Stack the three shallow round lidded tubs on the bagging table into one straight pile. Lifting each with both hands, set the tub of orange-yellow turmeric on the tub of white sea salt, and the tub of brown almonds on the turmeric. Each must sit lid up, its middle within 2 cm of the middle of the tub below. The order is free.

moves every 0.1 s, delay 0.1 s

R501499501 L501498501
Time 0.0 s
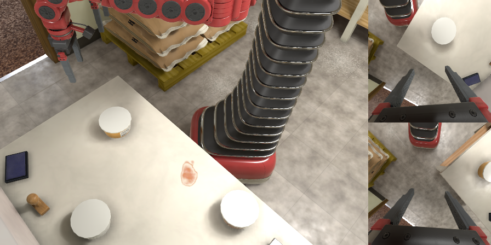C555 R432682488500600500494500400080e467611523 L418683429500600500494500400080e468612428

R501501502 L502501500
R501507501e498508499 L502507501e498508500
R502516501e499518500 L502516501e498518501
R502525501e499528500 L502525501e498527501
R501532501e499533500 L501532501e498533501
R501537501e499535499 L501537501e498535501
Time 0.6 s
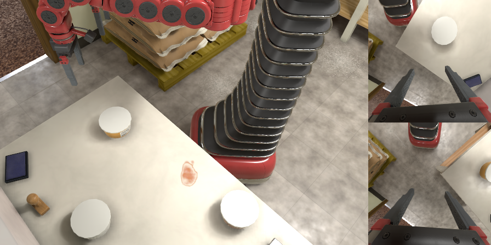C555 R432688488500600500494500400080e467618523 L419689429500600500494500400080e468619428

R501535501e499534499 L501535501e498534501
R501532501e499533499 L502532501e498532501
R501530501e499532500 L501529500e498532500
R501527502e499530500 L501526500e498530500
R501521502e499525500 L501520501e498526500
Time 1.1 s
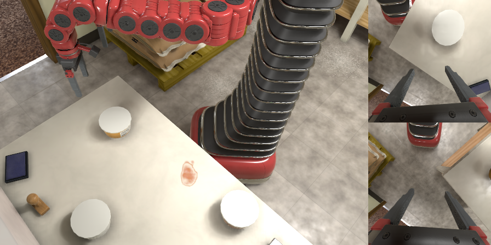C555 R432702488500600500494500400080e467631523 L419703429500600500494500400080e468632428

hold
hold
R502500501 L502500501
hold
hold
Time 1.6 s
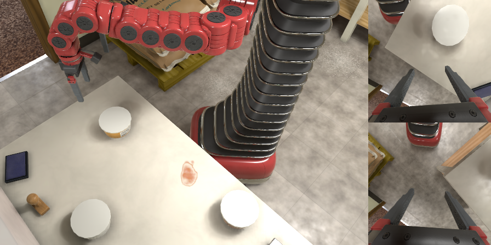C555 R431706488500600500494500400080e467635523 L418707429500600500494500400080e468636428

hold
R501500499500499501500 L500500496500499501500
R501500497500498502500 L499500489500499503500
R501499493500495503500 L497501476500497506500
R501498489500493504500 L495502463500496509500
R501497485499491506500 L493504450500494512500
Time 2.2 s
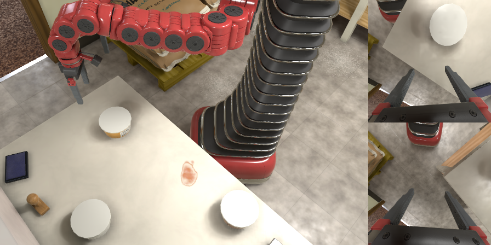C555 R432706486498600500497500400080e468635522 L418707424497600500496500400080e470637424

R500496483499490507500 L493505439500493514500
R500495483499490507500 L495505433499492515500
R500494483500490507500 L496505430499492516500
R499493483499490507500 L498506430499492516500
R499492481499489507500 L499506429499492517500
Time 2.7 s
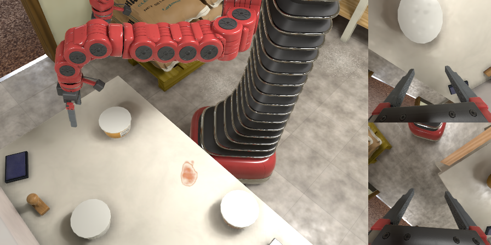C555 R431705480490599499511500401080e471633518 L415710400479598499506500400080e480641409

R499492480498488507500 L501506430498492516500
R500492480498488507500 L502504430497492517500
R501493480498489507500 L505504430497491517500
R501495479498489508500 L506504430497491517500
R502497477497488508500e531561462 L508505430496491517500e526523471
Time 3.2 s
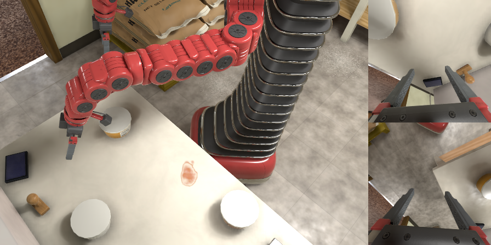C555 R431703472482598495525500403080e473634515 L415712374460592494516500401080e488647399

R501498475496486509500e536558458 L509503428495491518500e525521473
R503504474496485510500e541552457 L510502430495491518500
R505515476496483510500e542549461 L513503432495491518500
R505519476495482511500e539544469 L512505440495491516500
R503516476495481512500e532534479 L511502446494492514500
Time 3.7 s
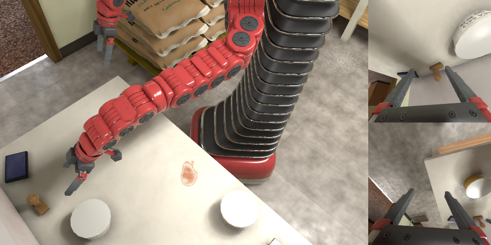C555 R431702459471594483546499411080e487655501 L419715344440578483528501404080e500659386

R503514476493480512500e529531485 L509501456495493512500
R504515478493479512500e526530490 L507499462495494511500
R504512480491479511500e522530493 L507498468496495509500
R506513482491479511500e519529496 L506498472496495508500
R506512485490480510500e516529500 L506498475497495507500
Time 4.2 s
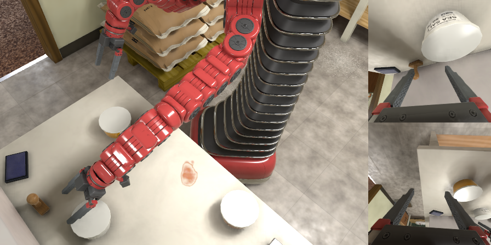C555 R432707451465588467567499426080e496664497 L422716328432568474536500407080e503665382

R508511487490480510500e513529502 L505498480497496507500
R509509490490481508500e509528506 L505498483497497506500
R510506491491483507500e506524507 L505497486497497504500e502503497
R508504495493487506500e502520507 L504498491498498503500e501500498
R507502497495491504500e500515506 L503499494e499500497
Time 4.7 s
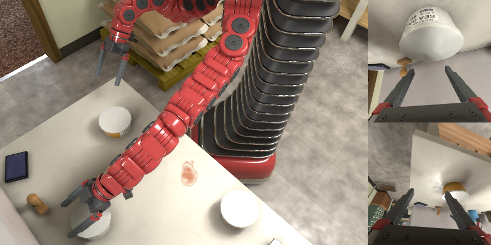C555 R434712445467578447585499447080e501675498 L423716319427561468540500408080e505667380

R504499499
R503499500498497501500
hold
hold
hold
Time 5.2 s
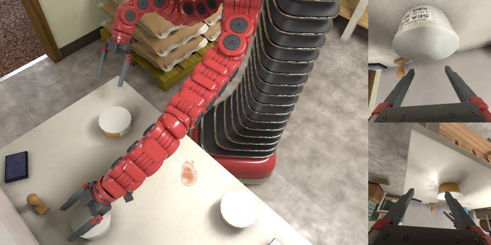C555 R436713444469574440589500454080e502679499 L424716317427560467541500409080e505668379

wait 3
L502496503
R502498502 L503496503
L503496503
hold
R502499501
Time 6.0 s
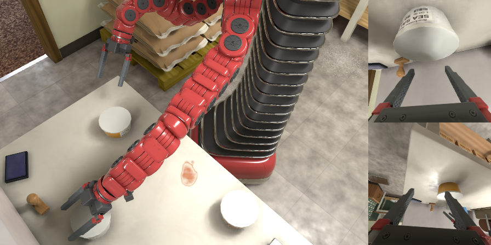C555 R436713444469574440589500454080e502679499 L424715318427560467541500409080e506668379

hold
hold
R501499500 L500502501
L500508500
R500499500 L500514500
L502518501
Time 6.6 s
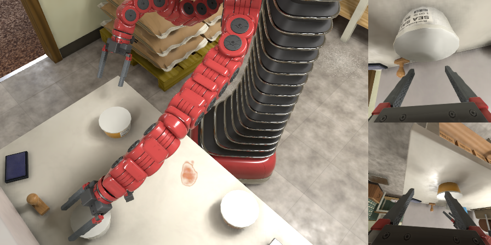C555 R436713444469574440589500454080e502679499 L424716317427560467541500409080e505668379

L506515503
L510509506e507515505
L515503511500501500500e513520510
L519501516500501501500e516527516
R501498501 L523499521500502501500e515534523
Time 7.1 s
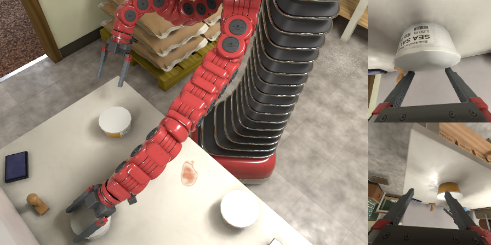C555 R436713444469574440589500454080e502679499 L427722319427560467541500409080e508676382

L526499524500503501500
L529499526500503500500
L532500527500503500500
L533500528501503499500
L533501529501504500500
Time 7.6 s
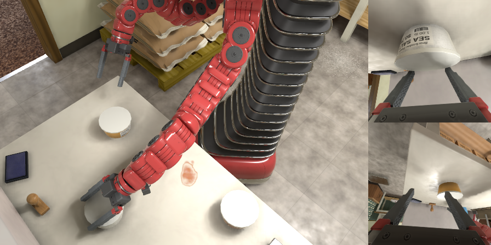C555 R436713444469574440589500454080e502679499 L437721328425559469538499408080e512689394

L533501528501504500500
L532502529501504500500
L531501528500504500500
L531502529500504499500
L531501528500504499500
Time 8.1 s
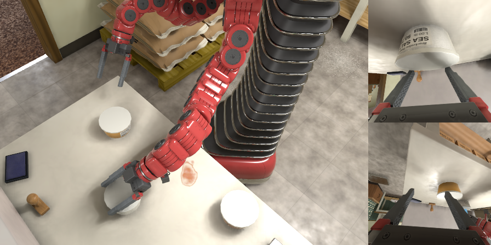C555 R436713444469574440589500454080e502679499 L450721339424558472534500406080e518697404

L531502529501504499500
L529502527501504499500
L527501526501504499500
L523501522
L519501518501503500500
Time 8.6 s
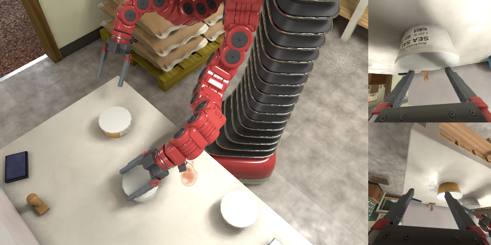C555 R436713444469574440589500454080e502679499 L461721349423558475530499405080e523701411

L514501514
L510501510501502500500
L506501506
hold
hold
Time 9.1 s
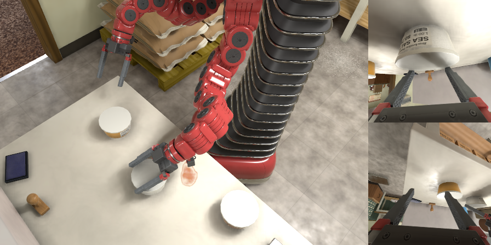C555 R436713444469574440589500454080e502679499 L465721353422558477528500404080e525702413

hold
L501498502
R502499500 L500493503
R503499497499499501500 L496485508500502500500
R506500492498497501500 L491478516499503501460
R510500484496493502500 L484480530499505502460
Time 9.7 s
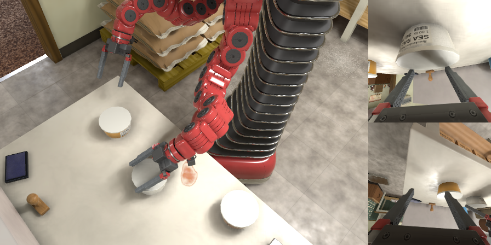C555 R436713443469574440589500455080e502679499 L465719355422559478527500404080e524701413

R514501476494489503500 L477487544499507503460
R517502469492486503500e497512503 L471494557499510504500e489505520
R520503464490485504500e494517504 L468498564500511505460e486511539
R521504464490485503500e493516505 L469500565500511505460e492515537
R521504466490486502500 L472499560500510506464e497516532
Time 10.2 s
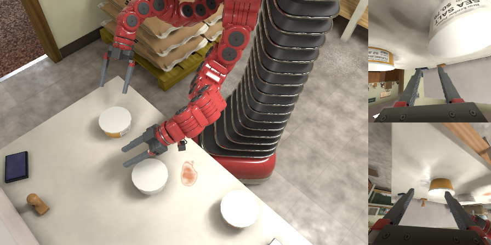C555 R441714434476568431594500467080e501682500 L456715370418556485518500402036e520702422

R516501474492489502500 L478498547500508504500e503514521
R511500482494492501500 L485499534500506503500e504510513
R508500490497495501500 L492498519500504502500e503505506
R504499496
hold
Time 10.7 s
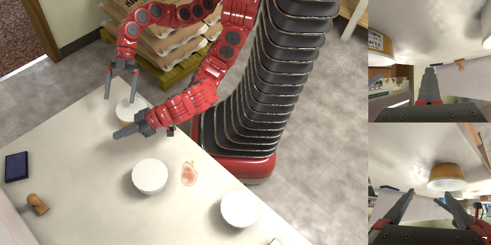C555 R447715424485560422598500482080e499685501 L447715388414551493508500400000e519707431

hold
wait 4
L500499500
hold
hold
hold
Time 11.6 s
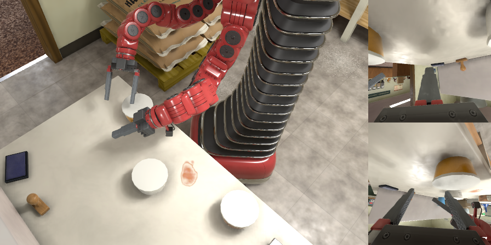C555 R447715423486560421598500482080e499685501 L447715389414551494507500400000e520707431

hold
R505498504 L505498505500501500500
R510498509 L510498510500502500500e509503500
R522498518500501500500 L519498518500505500500e520506500
R533498526500503500500 L527498526500507499500e530508500
R542499532500503500500 L533498533500509499500e535508500
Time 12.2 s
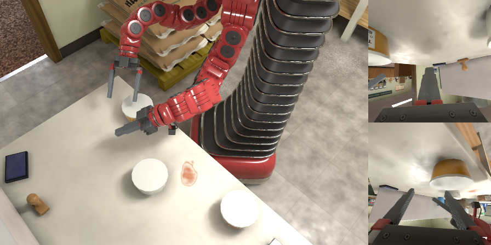C555 R452715427485560421598500481080e507687500 L451715393414551497504500400000e525709432

R544501535501504500500 L534499536500510499500e537508501
R536501531 L529500531500510499500e531506501
R527502523501502499500 L521499523e522503499
R515501513 L512499514500505499500e513501499
hold
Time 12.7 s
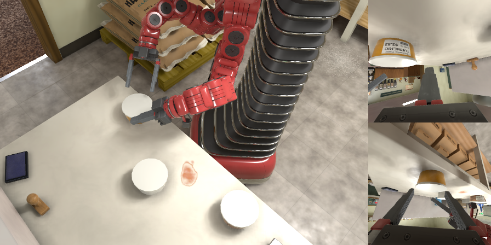C555 R464715438481560422597500477080e524689499 L461715403415552505494499400000e536711433

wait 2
R502499501
hold
R501499501500500500490 L501500501
R502503501 L501504501
R502508501 L502509502e510505502
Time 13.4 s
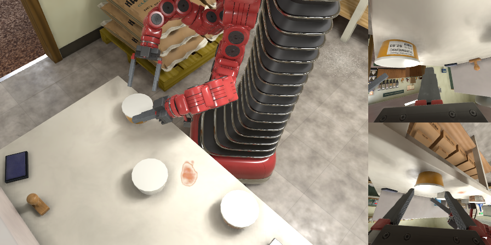C555 R465715438482560422597500477080e524689499 L461715404415552507492500400000e536711432

R502518500 L502518504e518509504
R501525499 L502525505e525511506
R500527497 L502527505e526511506
R498523496 L501524504e521509506
R499515491 L501517503
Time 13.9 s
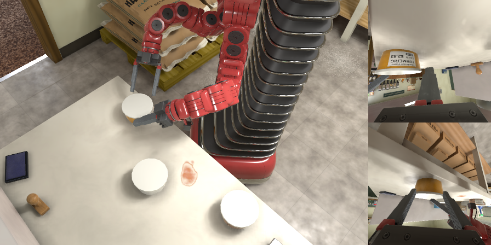C555 R465724438482560422597500477070e525694501 L462724405415553507492500400000e545715434

R498508487
R498502487 L501503504
R498500489 L500500507
L499499511
L498498512
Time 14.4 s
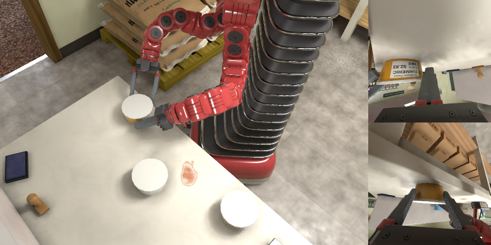C555 R464727433482560422597500477070e524695500 L461727407415552507492500400000e546716436

L498498511
R501495498 L499496510
R502489496 L499490507e503496497
R501480493 L499482504e506491487
R499469486 L497471496e508484472
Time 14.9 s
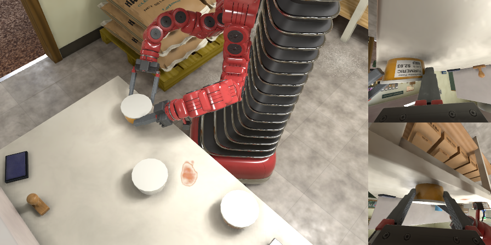C555 R464727434481561423597500476071e524694500 L461726408415553505493499400000e546715437

R496460478499498500500 L495461488501500501500e502479463
R493457466499497500500e474479486 L492458476501499500500e494476456
R491460456499496500500e467480486 L491461466e493474451
R492468446499496500500e464482486 L493470456500498500500e497474450
R496477439498495500500e464481486 L497480448500497501500e500477454
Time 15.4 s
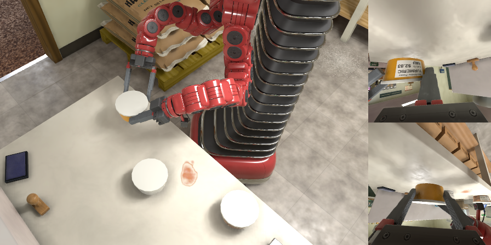C555 R461713424483561423598500478072e514685494 L458712399415553504495500400000e546705419

R503486435498495500500 L504488444500497501500
R509491434498494500500 L510493443500497501500
R516495435498494500500 L516496444500497501500
R522497437498495500500 L520497445500496500500
R527497439498495500500 L525498446500496500500
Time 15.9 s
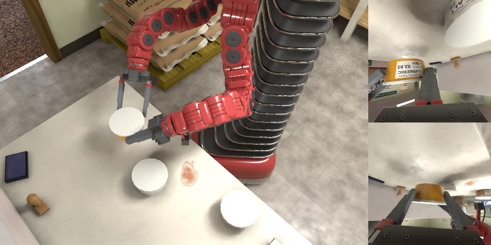C555 R461709401487562422599501484073e504679489 L460709377415552500500500400000e547700407

R530498440498495500500 L528499448500496500500
R532498443498494499500 L530498450500497501500
R532499446498495499500 L530500453500497500500
R529499452498495499500 L527502459500498500500
R525500459 L523505467500498500500
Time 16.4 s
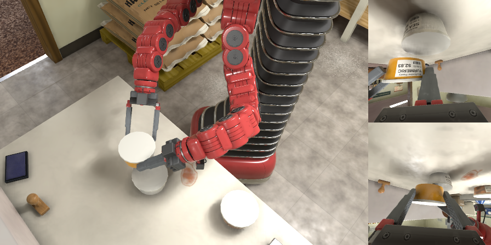C555 R472710377492561422599500490071e496664476 L472709352415552494507500400000e553694394

R520499469 L518506477
R515497478 L512504486500499500500
R511496487 L507503495
hold
hold
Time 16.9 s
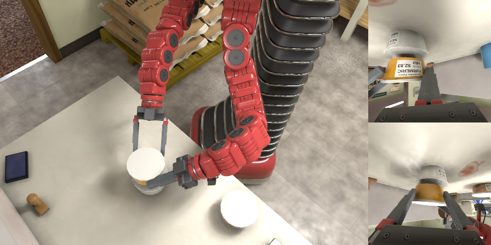C555 R477712368494561421600500492072e498660468 L478711343415552491510500400000e555692391

hold
R505496497499499500500
hold
hold
L499499506
